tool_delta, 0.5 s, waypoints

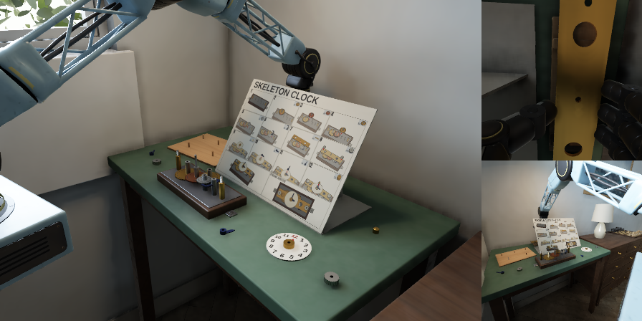R 174 449 1084, 2 100 1, 79 -2 61, 46, tips 0 -17 175, 30 52 178, 0 52 178, -30 52 178. Base. Camera 494, 0 40 92, 100 0 0

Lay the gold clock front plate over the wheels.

R504497419504500500485t500517493i500490499m500490499r500490499 B500500500
